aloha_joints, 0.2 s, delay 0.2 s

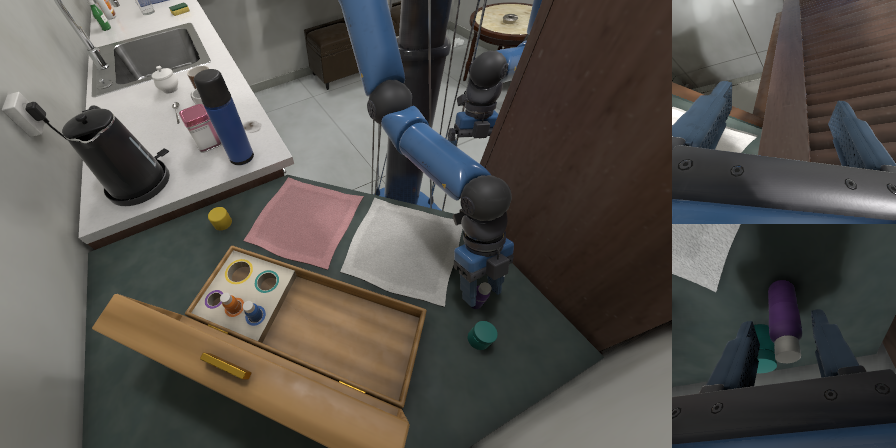R joints -25 30 67 0 -75 1, 635 46 61, 33 16 -93, -42 91 0, 52. L joints -45 -30 137 -10 -97 43, 255 100 77, 26 0 -97, 0 100 0, 94. Torso joints 761. Base. Camera 906 -193 673, -59 -9 -80, -3 100 -9
[-0.778, -0.521, 2.399, -0.183, -1.690, 0.742, 1.00, -0.441, 0.517, 1.173, 0.000, -1.311, 0.010, 0.55, 0.761, 0.000, 0.000, 0.000]

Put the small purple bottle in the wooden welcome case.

[-0.778, -0.521, 2.398, -0.182, -1.691, 0.742, 1.00, -0.440, 0.525, 1.140, 0.001, -1.284, 0.009, 0.21, 0.761, 0.000, 0.000, 0.000]
